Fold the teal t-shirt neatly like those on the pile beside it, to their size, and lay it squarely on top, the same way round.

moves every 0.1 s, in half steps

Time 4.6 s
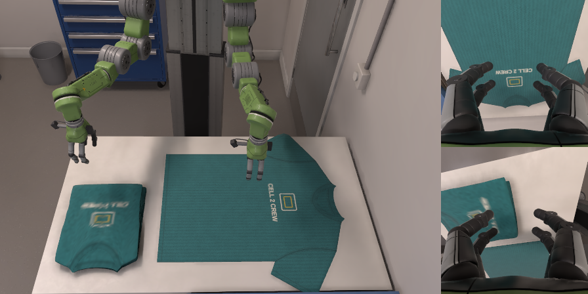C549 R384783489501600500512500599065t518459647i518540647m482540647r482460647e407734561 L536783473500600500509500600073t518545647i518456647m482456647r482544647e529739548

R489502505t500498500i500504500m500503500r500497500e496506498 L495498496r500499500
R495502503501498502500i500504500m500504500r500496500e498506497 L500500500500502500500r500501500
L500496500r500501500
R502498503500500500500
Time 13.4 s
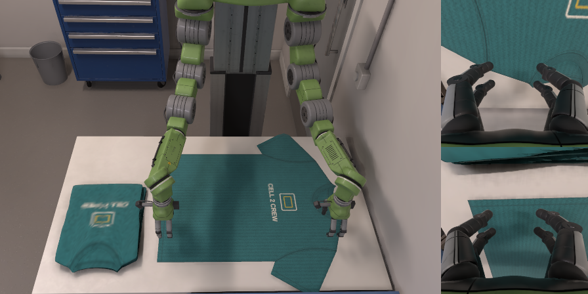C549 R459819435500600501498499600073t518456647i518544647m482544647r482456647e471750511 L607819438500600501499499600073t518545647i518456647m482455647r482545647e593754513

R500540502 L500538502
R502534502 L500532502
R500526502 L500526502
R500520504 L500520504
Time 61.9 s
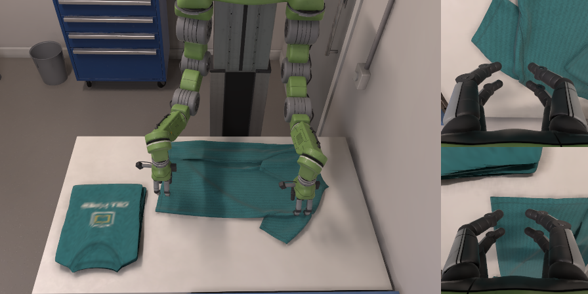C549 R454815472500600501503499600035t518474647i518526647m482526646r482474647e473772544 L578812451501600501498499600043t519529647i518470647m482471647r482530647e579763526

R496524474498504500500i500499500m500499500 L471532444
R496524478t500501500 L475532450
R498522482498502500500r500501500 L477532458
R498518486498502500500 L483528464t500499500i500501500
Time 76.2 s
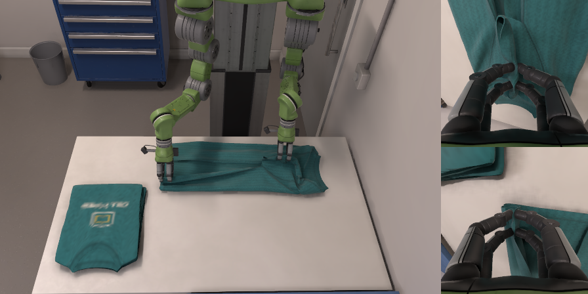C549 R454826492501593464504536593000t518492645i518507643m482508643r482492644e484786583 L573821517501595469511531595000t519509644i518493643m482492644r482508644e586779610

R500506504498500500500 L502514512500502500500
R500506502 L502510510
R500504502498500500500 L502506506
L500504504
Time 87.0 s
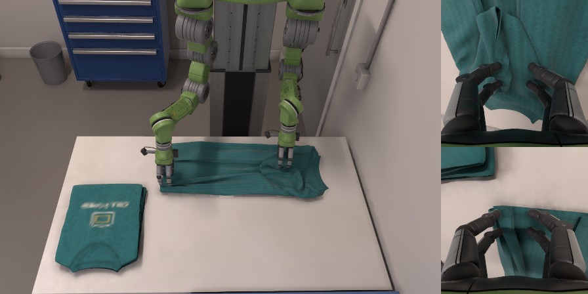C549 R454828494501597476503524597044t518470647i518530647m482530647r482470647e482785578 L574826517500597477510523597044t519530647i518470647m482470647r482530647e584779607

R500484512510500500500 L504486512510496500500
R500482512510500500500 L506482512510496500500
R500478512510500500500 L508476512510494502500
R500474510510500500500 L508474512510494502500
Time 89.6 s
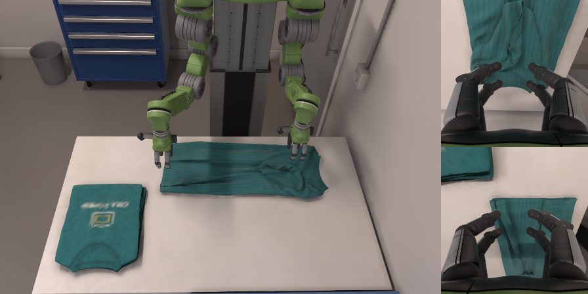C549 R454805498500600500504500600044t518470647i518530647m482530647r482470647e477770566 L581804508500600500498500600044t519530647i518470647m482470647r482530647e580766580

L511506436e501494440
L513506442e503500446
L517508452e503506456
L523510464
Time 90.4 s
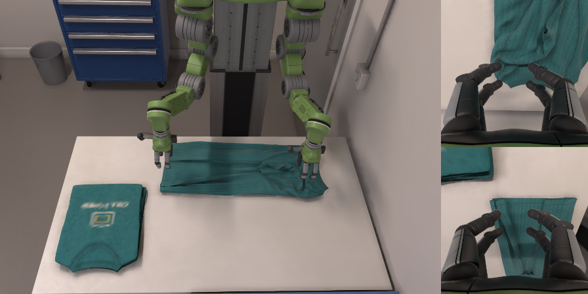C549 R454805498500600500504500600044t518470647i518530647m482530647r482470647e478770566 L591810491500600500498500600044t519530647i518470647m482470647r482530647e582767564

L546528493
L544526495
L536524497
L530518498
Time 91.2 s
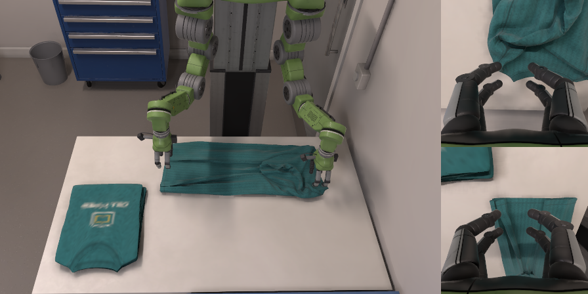C549 R454805498500600500504500600044t518470647i518530647m482530647r482470647e477770566 L603817489500600500498500600044t519530647i518470647m482470647r482530647e584771562

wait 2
L500500502
L500504502
L498508500
L498512500498500500500
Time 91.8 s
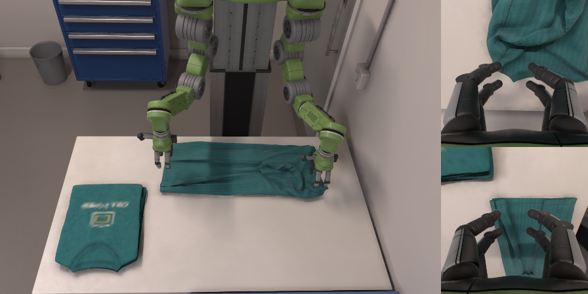C549 R454805498500600500504500600044t518470647i518530647m482530647r482470647e477770566 L603819489500600500498500600044t519530647i518470647m482470647r482530647e584771562

L498516500
L498520500498500500500
L498524500
L498526502496500500500
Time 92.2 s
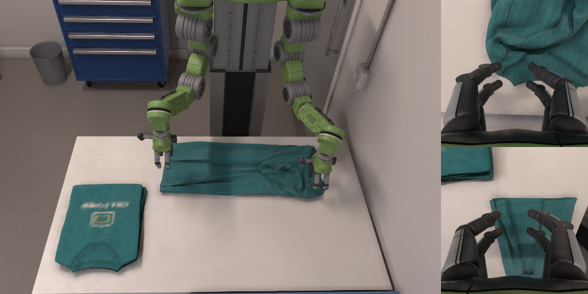C549 R454805498500600500504500600044t518470647i518530647m482530647r482470647e477770566 L603823488500600499498501600044t519530647i518470647m482470647r482530647e584774563

L498526502
L500526502
L500524502
L500522502
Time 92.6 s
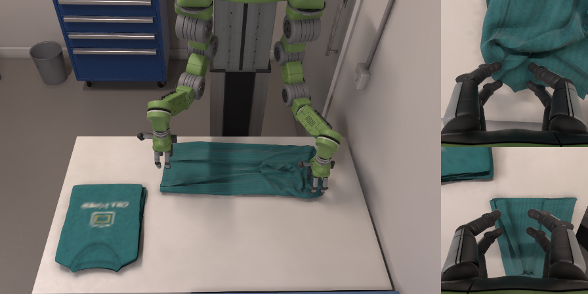C549 R454805498500600500504500600044t518470647i518530647m482530647r482470647e477770566 L602829488500600498498502600044t519530647i518470647m482470647r482530647e584776564

L500518500
L500514502
L500510502
L500506502i500499500
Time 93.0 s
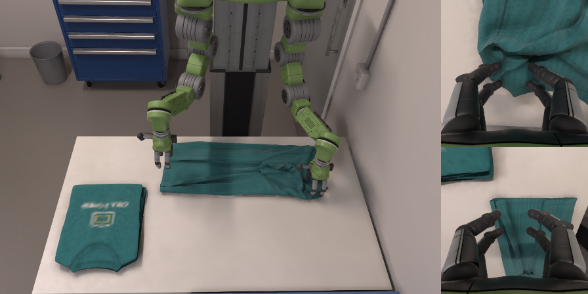C549 R454805498500600500504500600044t518470647i518530647m482530647r482470647e477770566 L602832488500600497498503600044t519530647i518471647m482470647r482530647e584777564

L502502502
hold
L506502504
L508502504i500498500
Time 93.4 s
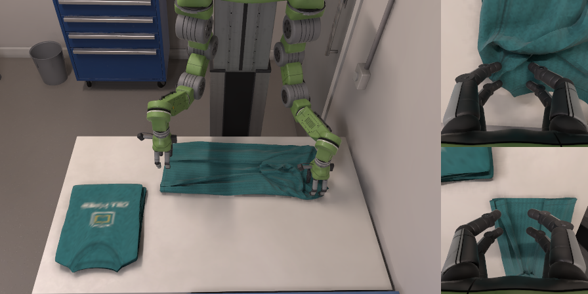C549 R454805498500600500504500600044t518470647i518530647m482530647r482470647e477770566 L603832488500600497498503600044t519530647i518470647m482470647r482530647e584777564

L510502504
L512502504
L514502504
L516502504
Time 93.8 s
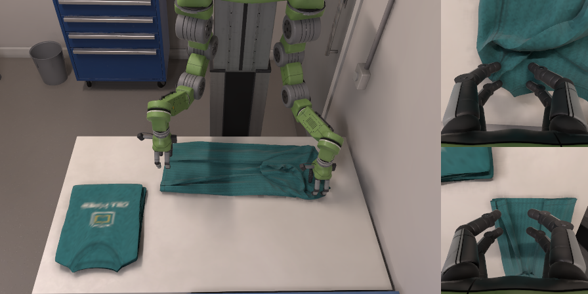C549 R454805498500600500504500600044t518470647i518530647m482530647r482470647e477770566 L605832488500600497498503600045t519530647i518469646m482470647r482530646e584777564

L516502504
L514502504
L514502504
L514502504
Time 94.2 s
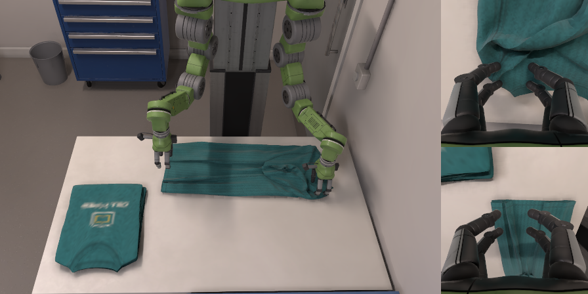C549 R454805498500600500504500600044t518470647i518530647m482530647r482470647e477770566 L608832489500600497498503600045t519530647i518469646m482470647r482530646e585777564

L512502504t499501499
L510502504
L508502504
L506502504i500500501
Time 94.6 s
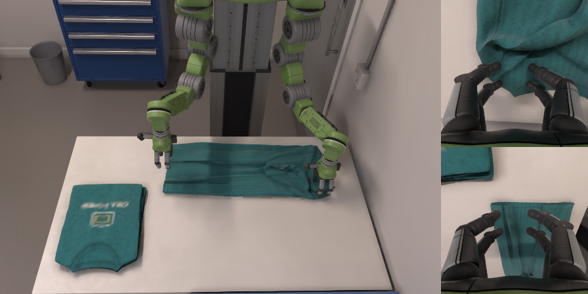C549 R454805498500600500504500600044t518470647i518530647m482530647r482470647e477770566 L610832489500600497498503600046t518531646i518469646m482470647r482530646e585777564

L504500504t501500501i500500501
L502498504i500501500
L500494506
L498488506
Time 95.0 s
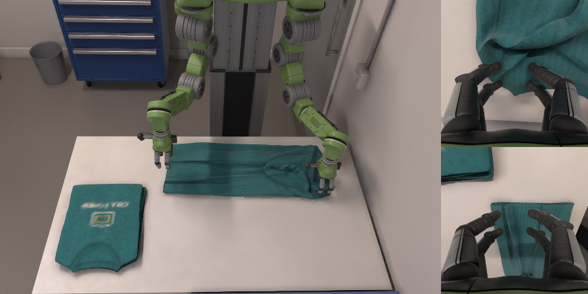C549 R454805498500600500504500600044t518470647i518530647m482530647r482470647e477770566 L610831490500600497498503600045t519531647i518470647m482470647r482530647e585777564

L498482506
L496478508
L496474510
Re500502500 L496470512e498484508
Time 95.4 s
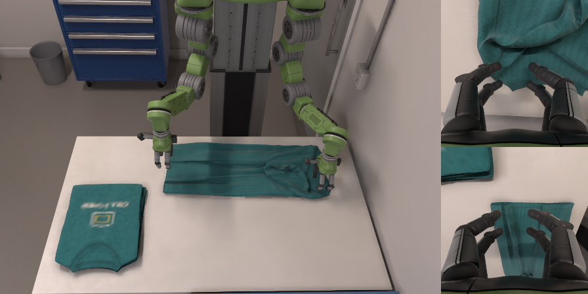C549 R454805498500600500504500600044t518470647i518530647m482530647r482470647e478770566 L609827491500600497498503600045t519531647i518470647m482470647r482530647e585776565

L494466512
L494464514
L492460516
L492456516
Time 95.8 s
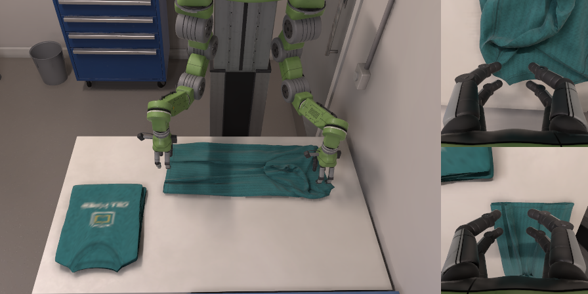C549 R454805498500600500504500600044t518470647i518530647m482530647r482470647e477770566 L607818494500600497498503600045t519531647i518470647m482470647r482530647e584773567

L488458518
L484466520502500500500
L484476516504500500500
L488486512506500500500
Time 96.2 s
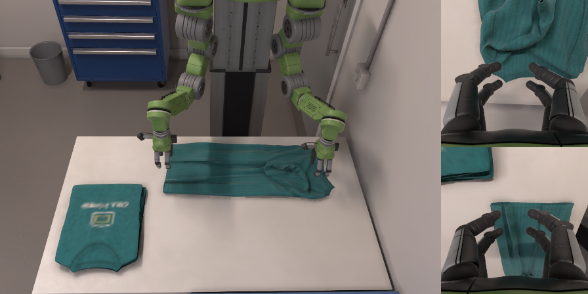C549 R454805498500600500504500600044t518470647i518530647m482530647r482470647e477770566 L604812497500600498498502600045t519531647i518470647m482470647r482530647e583770570

L494494506
hold
L502498502
hold
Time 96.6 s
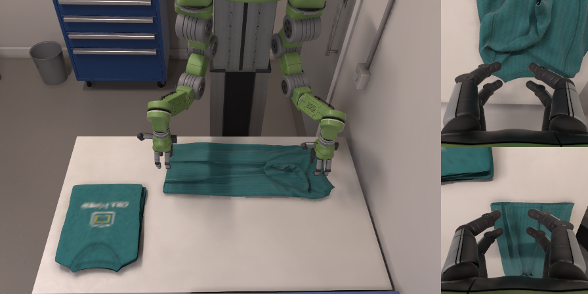C549 R454805498500600500504500600044t518470647i518530647m482530647r482470647e477770566 L604812498500600500498500600045t519531647i518470647m482470647r482530647e583769569

hold
L496500504
L492500506t500499500r500499500
L486500508
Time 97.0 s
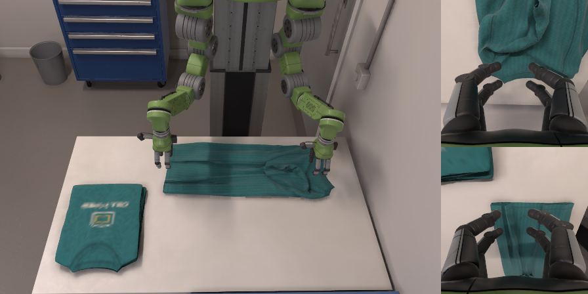C549 R454805498500600500504500600044t518470647i518530647m482530647r482470647e477770566 L603812498500600500498500600045t519530647i518470647m482470647r482530647e583769570

L478498510m500501500
L470500512t500499500i500501500r500499500
L468502513
L478500510
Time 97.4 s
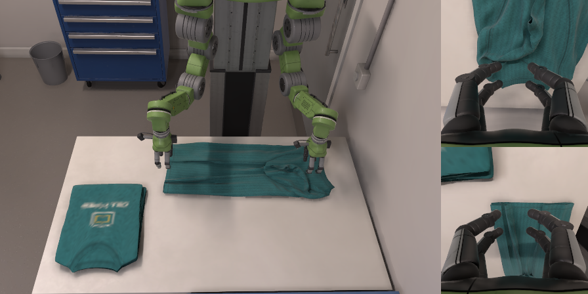C549 R454805498500600500504500600044t518470647i518530647m482530647r482470647e477770566 L597812500501600500498500600043t519529647i518471647m482470647r482529647e581769573

Le500510500
L494500504t500499500i500501500m500502500r500499500
L480502510
L462502515m500501500
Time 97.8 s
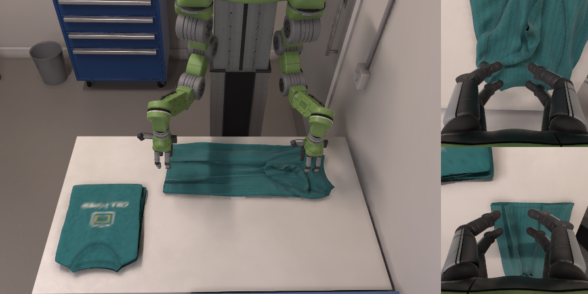C549 R454805498500600500504500600044t518470647i518530647m482530647r482470647e477770566 L594812501500600500498500600041t519528647i518471647m482472647r482528647e581771574

L454506519t500494498i500507498m500507498r500493498
L454508517t500497500i500503500m500503500r500497500
L454510517t500494499i500508498m500508498r500492498
L456512515t500488497i500517495m500517495r500483495
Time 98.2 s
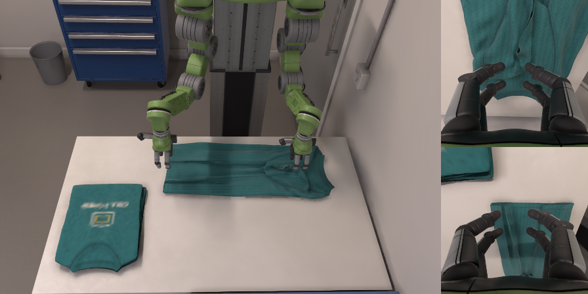C549 R454805498500600500504500600044t518470647i518530647m482530647r482470647e477770566 L584814505501600500498500600028t519522646i518478645m482479645r482522645e580773579

L460514513t500498500i500503500m500503500r500497500
L466516513t500495499i500507499m500508499r500493499
L474516512t500506502i500492503m500491503r500508503
L480514510m500493502
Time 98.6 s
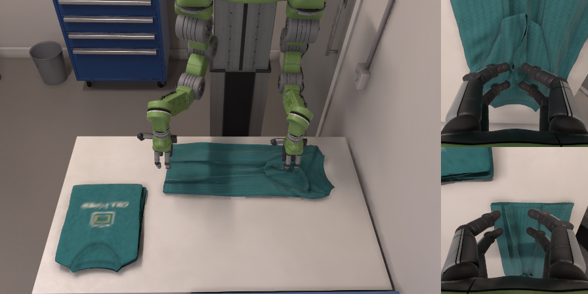C549 R454805498500600500504500600044t518470647i518530647m482530647r482470647e477770566 L577818507501600500498500600022t519520646i518482645m482483645r482518645e580775581

L486508506t500504501r500507502
L492504504
hold
hold
L500500502
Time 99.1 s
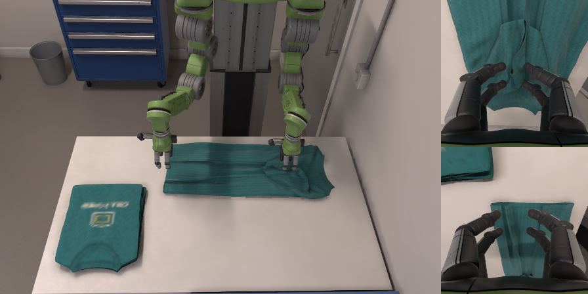C549 R454805498500600500504500600044t518470647i518530647m482530647r482470647e477770566 L575819507500600500498500600029t519522646i518478646m482478646r482522646e580776582

L498502502
L498504502
L496510502
L494514500
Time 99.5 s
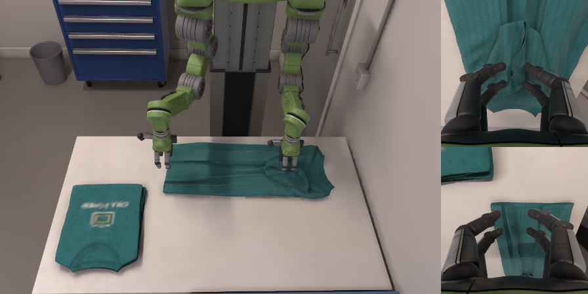C549 R454805498500600500504500600044t518470647i518530647m482530647r482470647e477770566 L574820508500600500498500600029t519522646i518478646m482478646r482522646e580777582

L492518500
L490520500
L490520500
L492516500
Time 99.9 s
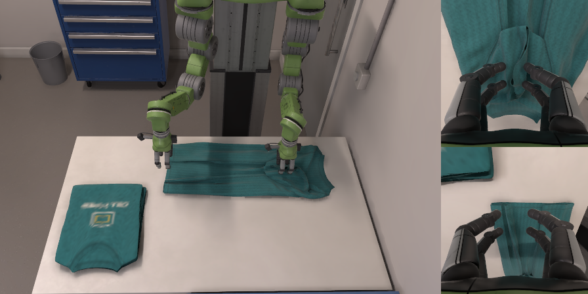C549 R454805498500600500504500600044t518470647i518530647m482530647r482470647e477770566 L572825507500600500498500600029t519522646i518478646m482478646r482522646e580779582

L494510502
L498506502
hold
L500500502
hold
Li500501500m500501500r500499500
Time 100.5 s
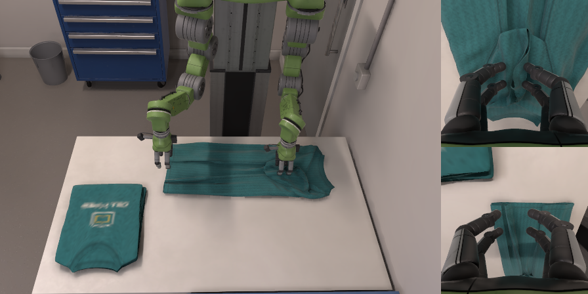C549 R454805498500600500504500600044t518470647i518530647m482530647r482470647e477770566 L572826507500600500498500600029t519522646i518478646m482478646r482522646e581779582

Lt500489497i500516495m500516495r500484495
Lt500479491i500530486m500531486r500469486
Lt500474488i500536481m500536480r500464480
Li500524487m500526486r500474486
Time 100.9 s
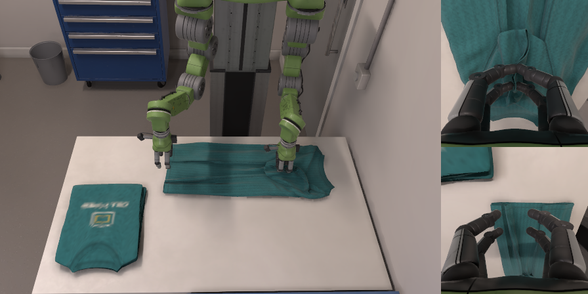C549 R454805498500600500504500600044t518470647i518530647m482530647r482470647e477770566 L572826507500600500498500600000t519508641i518498639m482492642r482508642e581779582

Lt500490497i500512496m500519491r500480491
Lt500488495i500515493m500522489r500478489
Lt500488495i500514493m500521489r500478489
Lt500481490i500523486m500531482r500470482
Lm500530482
Lt499476485i500530479m500537474r500463474
Lt499474483i500532476m500539471r500461471
Lr500460471
hold
hold
Lt500473483
hold
hold
Lt500473482i500532476m500540470r500460470
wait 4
L500498502
L500496504
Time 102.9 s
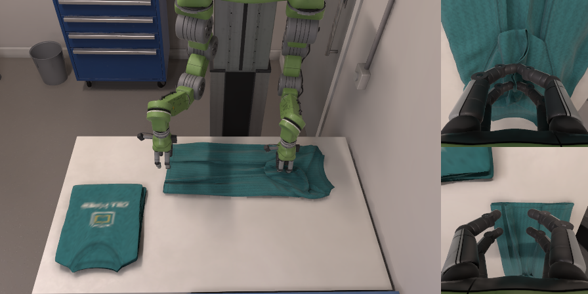C549 R454805498500600500504500600044t518470647i518530647m482530647r482470647e477770566 L572826507500600500498500600000t518507643i518498640m482493643r482508643e581779582

L500494506498500500500
L502492508
L502488512496500500500
L502486516496500500500
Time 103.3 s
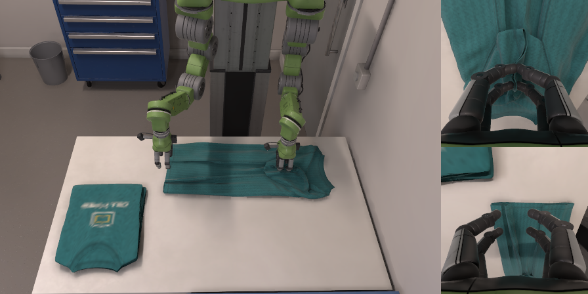C549 R454805498500600500504500600044t518470647i518530647m482530647r482470647e477770566 L572824508500600498498502600000t518507643i518498640m482492643r482508643e581779584

L500486518494500500500
L500486520494500500500
L500488524494500500500
L502494526494500500500
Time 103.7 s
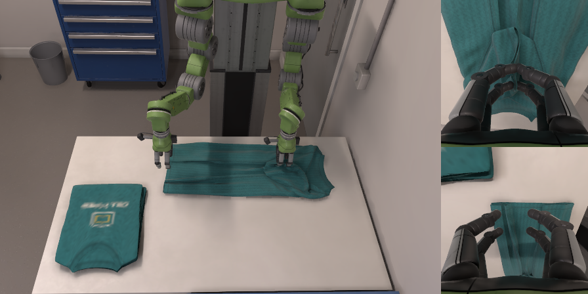C549 R454805498500600500504500600044t518470647i518530647m482530647r482470647e477770566 L572821512500600494498506600000t518507643i518498640m482492643r482508643e582779590

L502498528492500500500
L502500528492500500500
L501502532494500500500
L501500532494500500500
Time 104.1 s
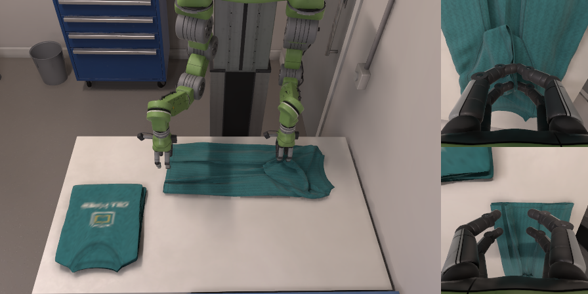C549 R454805498500600500504500600044t518470647i518530647m482530647r482470647e477770566 L572822518501599488498512599000t518507643i518498640m482492643r482508643e583779599

L499500532492500500500
L500502530492500500500
L502504530494500500500
L502504530494500500500
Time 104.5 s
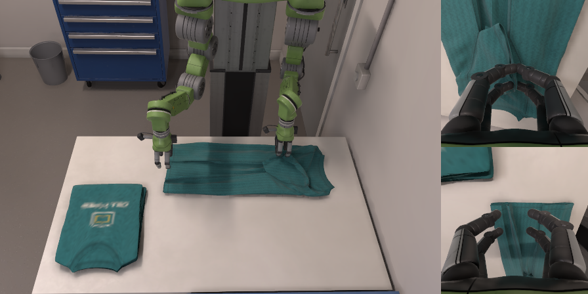C549 R454805498500600500504500600044t518470647i518530647m482530647r482470647e477770566 L572822524501599483498517599000t518507643i518498640m482492643r482508643e586777608

L502506528494500500500e513496540
L500508526494500500500
L500510526494500500500
L502510522
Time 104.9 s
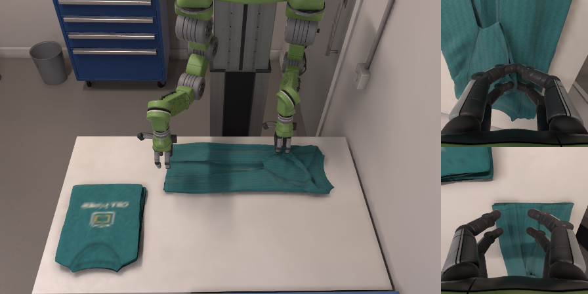C549 R454805498500600500504500600044t518470647i518530647m482530647r482470647e477770566 L572823529501598479498521598000t518507643i518498640m482492643r482508643e589776616

L502512520496500500500
L500510518496500500500
L500508514
L500506510498500500500
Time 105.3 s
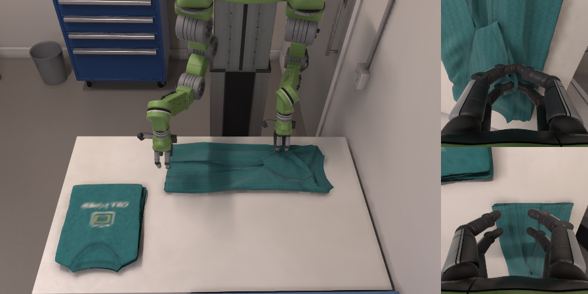C549 R454805498500600500504500600044t518470647i518530647m482530647r482470647e477770566 L572826533501597477498523597000t518507643i518498640m482492643r482508643e592774621

L500504508
L500502506
Le500512504
hold
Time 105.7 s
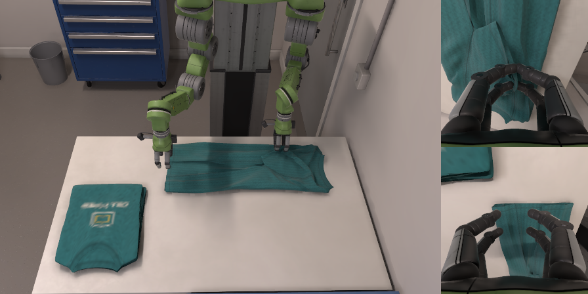C549 R454805498500600500504500600044t518470647i518530647m482530647r482470647e477770566 L572826534501597476498524597000t518507643i518498640m482492643r482508643e593774622

hold
hold
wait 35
L500498500
L500494498
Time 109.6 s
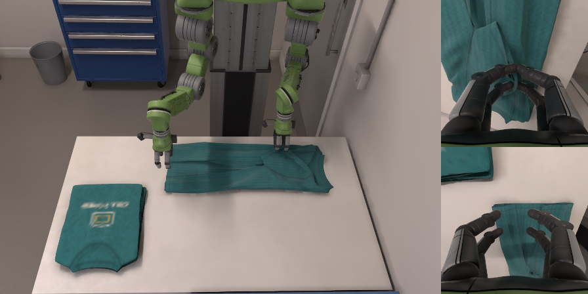C549 R454805498500600500504500600044t518470647i518530647m482530647r482470647e477770566 L572826533501597476498524597000t518507643i518498640m482492643r482508643e593774622

L500490496
L502484492
L502478488
Re500498500 L500474486502500500500e486516478
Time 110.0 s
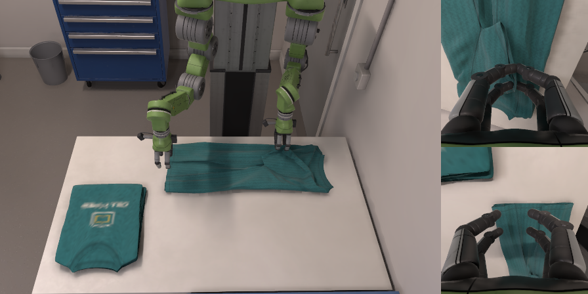C549 R454805498500600500504500600044t518470647i518530647m482530647r482470647e477770566 L572822532501597476498524597000t518507643i518498640m482492643r482508643e591775620

L500470482
L500466478502500500500
L500464474504500500500
L500464472
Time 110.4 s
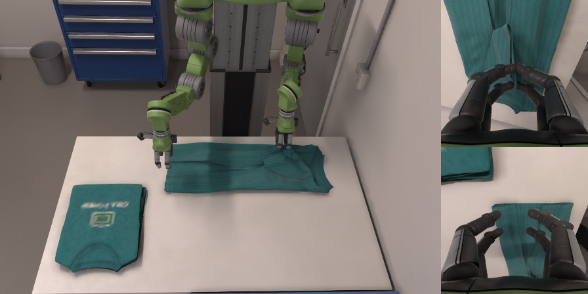C549 R454805498500600499504500600044t518470647i518530647m482530647r482470647e477770566 L572815527500598478498522598000t518507643i518498640m482492643r482508643e588778613

L500464470504500500500
L500466470
L501466468504500500500
L501466466
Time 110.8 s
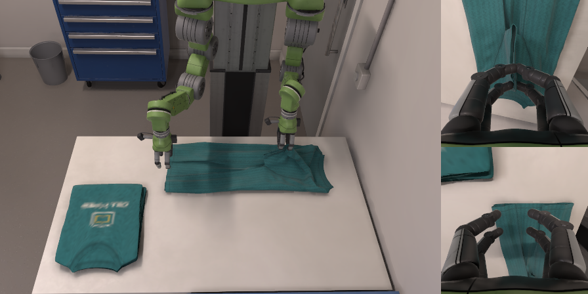C549 R454805498500600500504500600044t518470647i518530647m482530647r482470647e477770566 L572808520500598481498519598000t518507643i518498640m482492643r482508643e584778603

L501468464504500500500
L503470464
L503470464502500500500
L501472462502500500500
